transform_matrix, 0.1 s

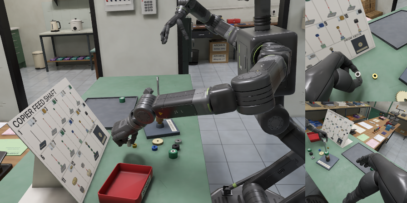R 375 -192 338, -16 39 -91, 92 39 0, 96, tips 15 -12 123, 21 106 124, 4 106 125, -13 107 122, -28 104 102. L 553 327 57, -6 -42 -91, -99 13 0, 3, tips 15 -34 124, 16 -58 126, 7 -45 62, -10 -43 56, -22 -42 51. Base. Camera 364 1199 540, 10 -93 -35, -99 -8 -6
right matrix: -0.358 0.919 -0.164 0.375 0.834 0.394 0.386 -0.192 0.419 0.001 -0.908 0.338; gripper: 0.096; thumb: 0.015 -0.012 0.123; index: 0.021 0.106 0.124; middle: 0.004 0.106 0.125; ring: -0.013 0.107 0.122; little: -0.028 0.104 0.102
left matrix: -0.122 -0.991 -0.057 0.553 -0.898 0.135 -0.420 0.327 0.424 0.000 -0.906 0.057; gripper: 0.003; thumb: 0.015 -0.034 0.124; index: 0.016 -0.058 0.126; middle: 0.007 -0.045 0.062; ring: -0.010 -0.043 0.056; little: -0.022 -0.042 0.051
base: 0.000 0.000 0.000

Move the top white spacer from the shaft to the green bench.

right matrix: -0.359 0.919 -0.163 0.375 0.834 0.394 0.386 -0.192 0.419 0.002 -0.908 0.338
left matrix: -0.121 -0.991 -0.052 0.554 -0.899 0.131 -0.418 0.328 0.421 -0.003 -0.907 0.027; gripper: 0.000; thumb: 0.016 -0.046 0.120; index: 0.019 -0.043 0.120
